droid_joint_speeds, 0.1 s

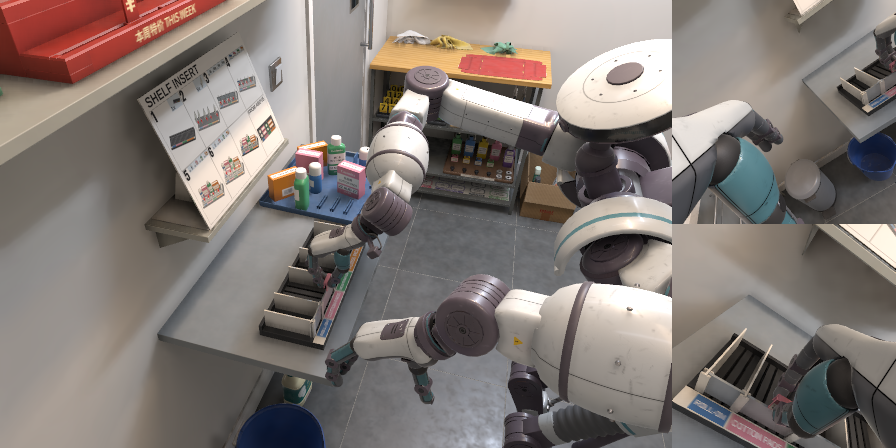R joints 128 16 -102 113 52 -83 101, 661 155 106, 6 1 -100, 100 4 6, 3, tips 22 47 153, 29 70 155, 6 71 154. L joints 78 129 -46 135 101 -42 21, 438 506 262, 0 0 -100, -100 0 0, 119, tips 22 14 152, 30 -130 154, 6 -130 154. Torso joints 392. Base. Camera 342 1014 972, 26 -75 -61, -95 -33 0

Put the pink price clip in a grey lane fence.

[-0.04, 0.00, -0.02, -0.01, -0.05, 0.03, -0.01, 1.00, 0.000, 0.000, 0.000, 0.000, 0.000, 0.000, 0.000, 0.000, 0.000, 0.00, 0.00, 0.01, 0.00, 0.00, 0.00, 0.01, 0.00, 0.000, 0.000, 0.000, 0.000, 0.000, 0.000, 0.000, 0.000, 0.000, 0.000, 0.000, 0.000, 0.00]
